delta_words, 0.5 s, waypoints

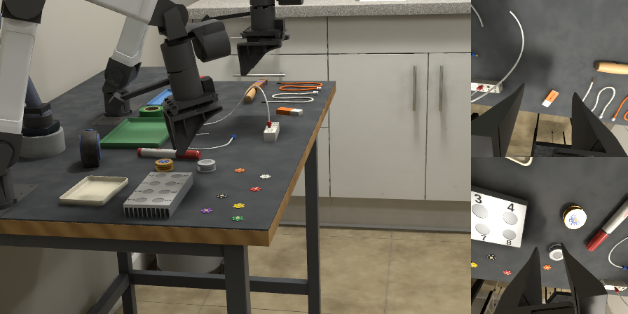R -133 444 1415, 16 99 6, -30 -1 95, 35. L 7 383 1815, 1 100 0, 23 0 97, 75. Camera 501, -2 32 95, 100 5 0

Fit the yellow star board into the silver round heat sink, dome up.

R right 113 down 11 near 159 cw 25 tipleft 7 L right 0
